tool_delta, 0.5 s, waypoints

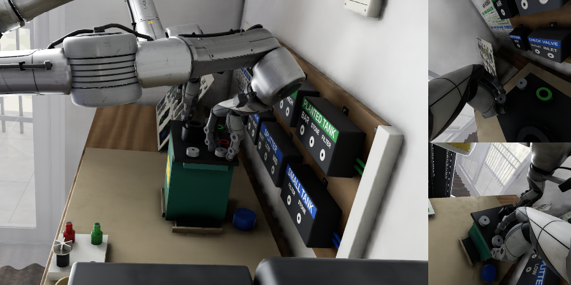R 75 398 864, 0 100 1, -61 0 79, 34, tips 14 26 134, 26 76 135, 6 76 135, -11 44 71. L -15 393 1048, 0 100 1, -5 1 -100, 19, tips 15 -30 135, 26 -66 135, 7 -66 135, -11 -47 60. Base. Camera 623, 6 40 91, 99 -14 0

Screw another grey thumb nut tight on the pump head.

R500500500500500500494t501504500i500495500m500496500r500500499 L500500502500500500485t501491498i499504499m499505498r500500500 B500500500
